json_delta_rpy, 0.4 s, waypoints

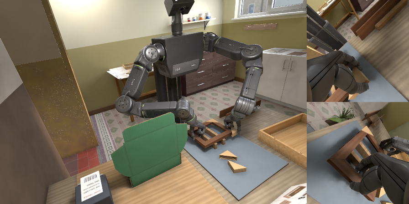R 373 -140 877, 16 -17 -97, 0 98 -18, 18, tips 12 23 104, 19 54 105, 4 55 105, -9 36 47, -18 35 43. L 442 65 875, 18 6 -98, 97 -17 16, 30, tips 14 -15 105, 20 -58 105, 5 -57 105, -8 -34 54, -17 -33 49. Base. Camera 909 -593 1442, -83 36 -43, 46 88 -13

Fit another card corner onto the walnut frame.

{"right": {"position": {"x": -0.1, "y": 0.8, "z": 0.3}, "rotation": {"roll": 0.1, "pitch": 0.0, "yaw": 0.0}, "grip": 0.04, "thumb": {"thumb_x": 2.6, "thumb_y": 25.1, "thumb_z": -9.9}, "index": {"index_x": -1.4, "index_y": -13.0, "index_z": -4.4}, "middle": {"middle_x": 0.0, "middle_y": -11.7, "middle_z": -4.8}, "ring": {"ring_x": -0.2, "ring_y": 0.2, "ring_z": -0.4}, "little": {"little_x": 0.6, "little_y": -0.8, "little_z": 0.6}}, "left": {"position": {"x": -3.9, "y": -2.6, "z": 0.3}, "rotation": {"roll": 0.1, "pitch": -0.1, "yaw": 0.0}, "grip": 0.36, "thumb": {"thumb_x": -0.5, "thumb_y": 0.0, "thumb_z": 0.0}, "index": {"index_x": 0.0, "index_y": 0.2, "index_z": 0.4}, "middle": {"middle_x": 0.2, "middle_y": -0.7, "middle_z": 0.6}, "ring": {"ring_x": -0.1, "ring_y": 0.0, "ring_z": 0.0}, "little": {"little_x": 0.2, "little_y": 0.0, "little_z": 0.0}}}
